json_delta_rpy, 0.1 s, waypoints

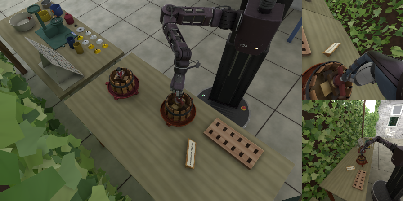R 512 -253 237, 1 0 -100, 98 18 0, 0, tips 12 33 104, 19 43 105, 5 45 104, -9 34 53, -18 33 48. Base. Camera 1086 -84 1082, -47 -28 -83, -42 90 -7

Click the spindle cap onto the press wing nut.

{"arm": {"position": {"x": 0.0, "y": 0.0, "z": -10.0}, "rotation": {"roll": 0.7, "pitch": 0.4, "yaw": 0.0}, "thumb": {"thumb_x": 1.3, "thumb_y": 6.2, "thumb_z": -1.8}, "index": {"index_x": -0.2, "index_y": -1.8, "index_z": -0.4}, "middle": {"middle_x": 0.0, "middle_y": -1.3, "middle_z": -0.2}, "ring": {"ring_x": 0.0, "ring_y": 0.1, "ring_z": -0.6}, "little": {"little_x": 0.2, "little_y": -0.1, "little_z": 0.1}}, "base": {"forward": -0.1, "left": 0.4, "turn_left": 0.0}}
